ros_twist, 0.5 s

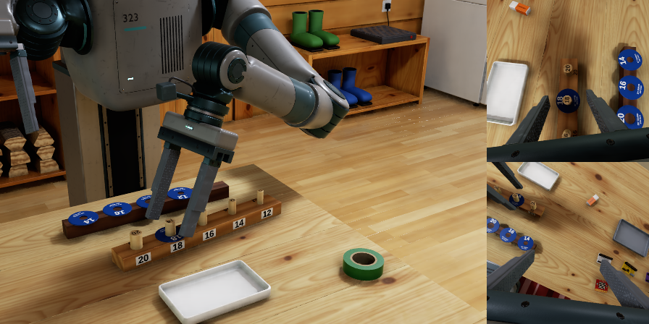R 399 -452 204, 43 -6 -90, 19 -97 15, 128. L 556 -240 49, 7 -44 -89, -99 -14 0, 72. Camera 1315 -697 534, -72 57 -40, 62 78 1

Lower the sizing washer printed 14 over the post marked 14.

right_twist: {linear: {x: 0.000, y: 0.000, z: 0.000}, angular: {x: 0.00, y: 0.00, z: 0.00}}
right_gripper: {position: 0.128}
left_twist: {linear: {x: -0.158, y: -0.103, z: 0.042}, angular: {x: -0.06, y: 0.00, z: -0.12}}
left_gripper: {position: 0.072}
